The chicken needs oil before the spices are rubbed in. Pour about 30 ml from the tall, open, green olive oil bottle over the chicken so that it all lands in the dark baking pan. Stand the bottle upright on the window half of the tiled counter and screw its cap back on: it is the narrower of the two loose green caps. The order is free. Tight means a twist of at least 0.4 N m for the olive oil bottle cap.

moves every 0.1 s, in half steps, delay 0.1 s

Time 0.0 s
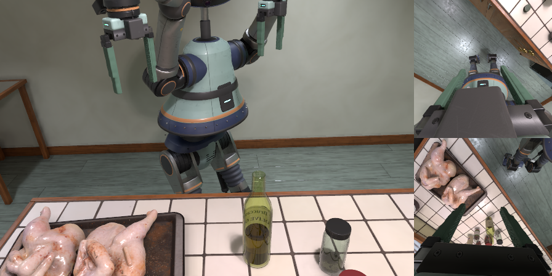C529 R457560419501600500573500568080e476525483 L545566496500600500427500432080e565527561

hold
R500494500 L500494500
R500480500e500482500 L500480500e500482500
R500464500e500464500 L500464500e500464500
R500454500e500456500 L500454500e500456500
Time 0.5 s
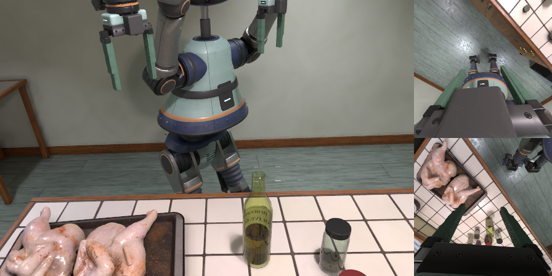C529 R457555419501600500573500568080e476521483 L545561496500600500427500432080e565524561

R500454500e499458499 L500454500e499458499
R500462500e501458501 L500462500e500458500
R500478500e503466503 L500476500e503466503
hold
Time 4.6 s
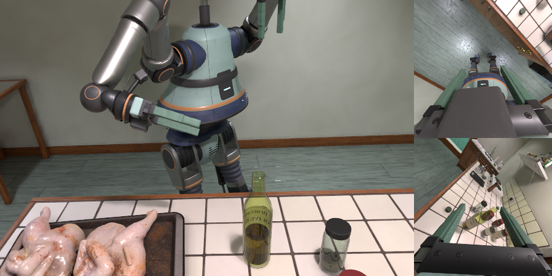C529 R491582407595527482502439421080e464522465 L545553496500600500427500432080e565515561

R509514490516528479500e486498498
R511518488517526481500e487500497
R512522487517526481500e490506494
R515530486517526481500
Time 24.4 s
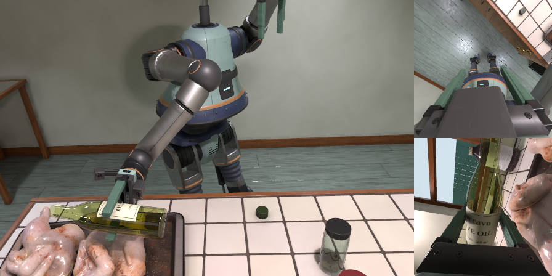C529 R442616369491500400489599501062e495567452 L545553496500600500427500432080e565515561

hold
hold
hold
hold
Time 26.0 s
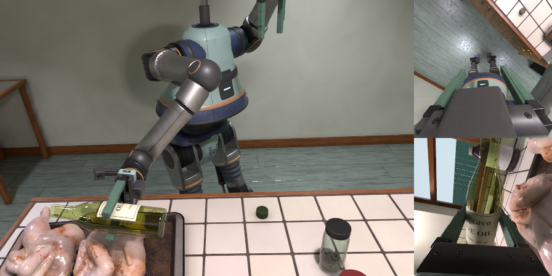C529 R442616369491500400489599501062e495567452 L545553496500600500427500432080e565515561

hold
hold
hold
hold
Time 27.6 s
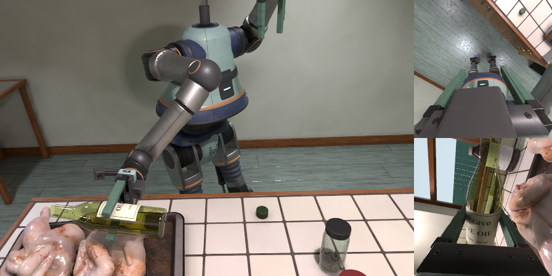C529 R442616369491500400489599501062e495567452 L545553496500600500427500432080e565515561

hold
hold
hold
hold
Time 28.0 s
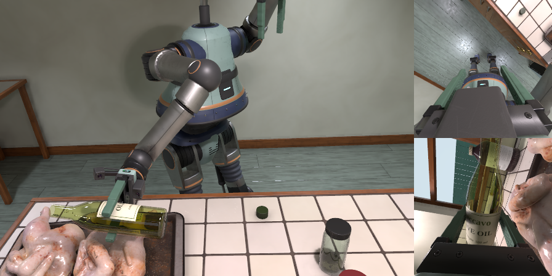C529 R442616369491500400489599501062e495567452 L545553496500600500427500432080e565515561

hold
hold
hold
hold
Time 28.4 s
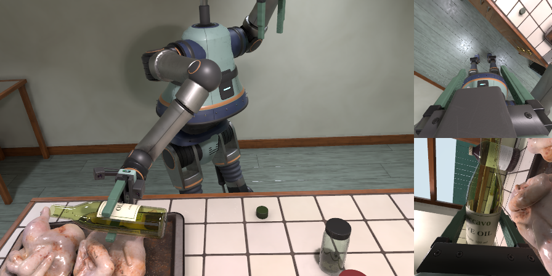C529 R442616369491500400489599501062e495567452 L545553496500600500427500432080e565515561

hold
hold
hold
hold
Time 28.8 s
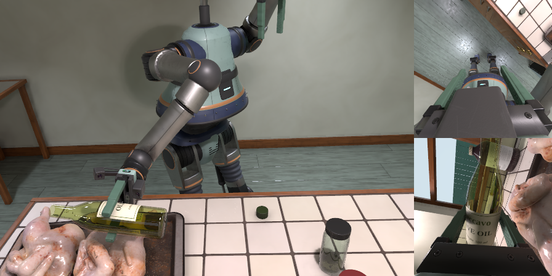C529 R442616369491500400489599501062e495567452 L545553496500600500427500432080e565515561

hold
hold
hold
hold
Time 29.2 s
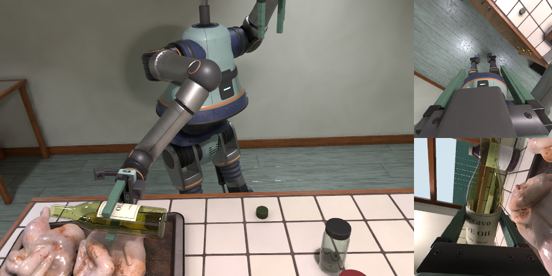C529 R442616369491500400489599501062e495567452 L545553496500600500427500432080e565515561

hold
hold
hold
hold
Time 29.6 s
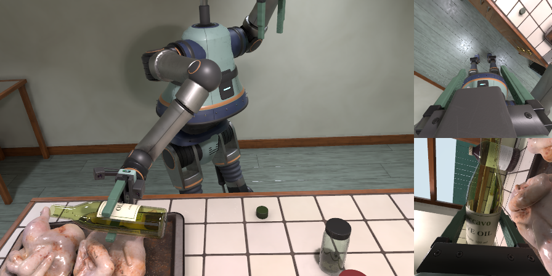C529 R442616369491500400489599501062e495567452 L545553496500600500427500432080e565515561

hold
hold
hold
hold
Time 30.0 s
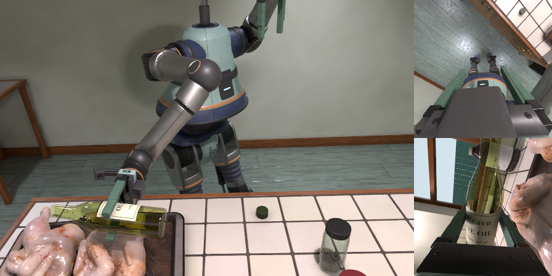C529 R442616369491500400489599501062e495567452 L545553496500600500427500432080e565515561

hold
hold
hold
hold
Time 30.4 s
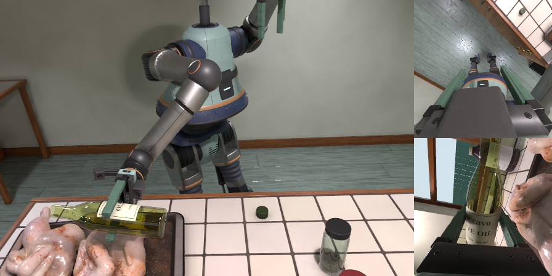C529 R442616369491500400489599501062e495567452 L545553496500600500427500432080e565515561

hold
hold
hold
hold
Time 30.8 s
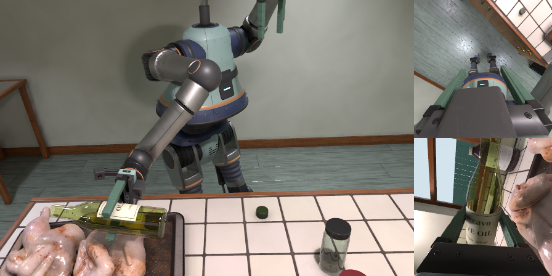C529 R442616369491500400489599501062e495567452 L545553496500600500427500432080e565515561

hold
hold
hold
hold
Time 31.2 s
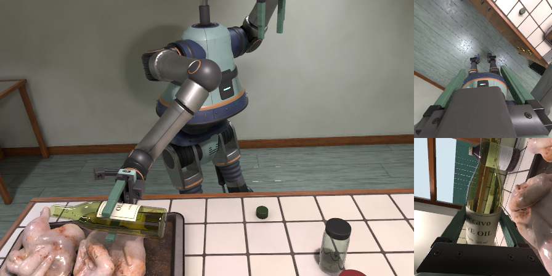C529 R442616369491500400489599501062e495567452 L545553496500600500427500432080e565515561

hold
hold
hold
hold
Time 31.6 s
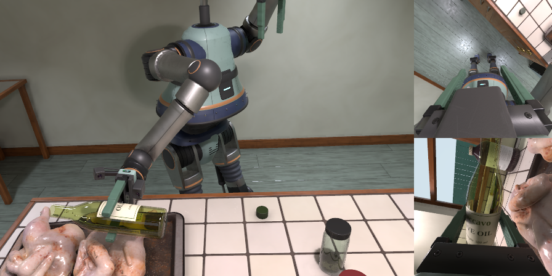C529 R442616369491500400489599501062e495567452 L545553496500600500427500432080e565515561

hold
hold
hold
hold
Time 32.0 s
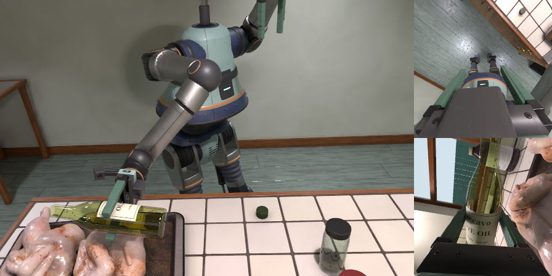C529 R442616369491500400489599501062e495567452 L545553496500600500427500432080e565515561

hold
hold
hold
hold
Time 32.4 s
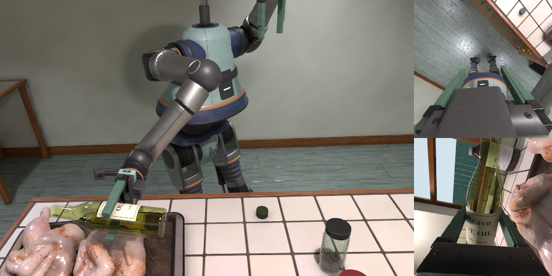C529 R442616369491500400489599501062e495567452 L545553496500600500427500432080e565515561

hold
hold
hold
hold
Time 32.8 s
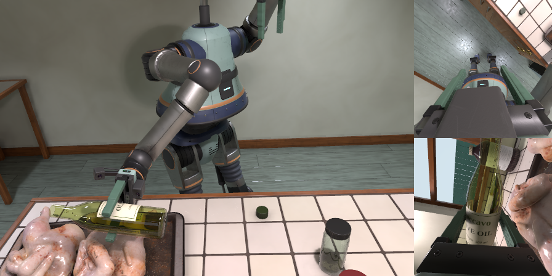C529 R442616369491500400489599501062e495567452 L545553496500600500427500432080e565515561

hold
hold
hold
hold
